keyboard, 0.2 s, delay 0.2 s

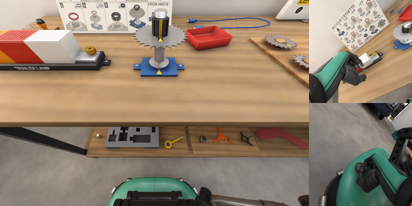R 229 795 -197, 0 100 0, -3 0 -100, 0, tips 18 38 106, 19 52 108, 6 45 65, -10 42 58, -22 42 52. L -235 14 164, -1 100 2, 0 2 -100, 26, tips 15 -26 124, 21 -68 125, 4 -67 125, -12 -68 122, -28 -70 109. Base. Head 0 33. Camera 1069, 0 83 56, 100 0 0

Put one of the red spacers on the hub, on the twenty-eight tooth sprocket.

R> r13 w1 L> f1 x1
